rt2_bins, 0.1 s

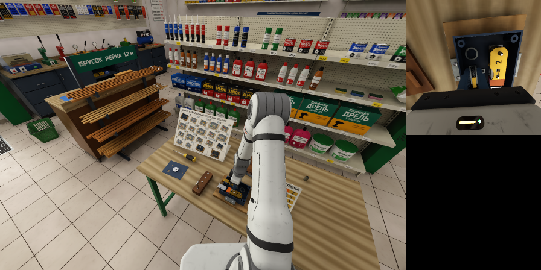R 486 -58 40, -1 0 -100, -84 54 0, 16. Base. Camera 9 148 824, 77 -2 -64, -3 -100 0

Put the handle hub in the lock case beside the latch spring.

0 128 128 133 128 128 128 199 128 128 128
